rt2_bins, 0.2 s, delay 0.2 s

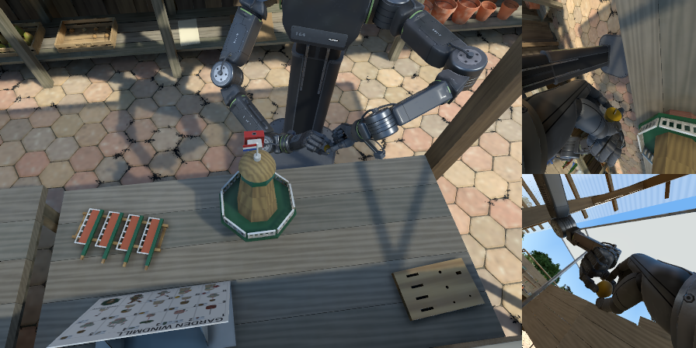R 508 109 275, 23 96 -15, -6 16 98, 19, tips 12 17 104, 13 61 105, 5 36 61, -8 33 54, -18 33 48. L 505 118 276, 34 -70 -63, 82 -10 56, 14, tips 12 -20 104, 13 -56 105, 5 -38 53, -8 -36 47, -18 -35 42. Base. Camera 1128 44 1123, -49 -12 -87, -25 97 1

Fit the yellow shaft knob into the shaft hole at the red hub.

0 128 128 128 128 128 128 218 128 130 128 128 126 128 128 128 128 128 128 128 128 128 129 128 128 128 128 128 128 255 128 128 128 128 128 128 128 128 128 128 128 128 128 128 128 128 128 128
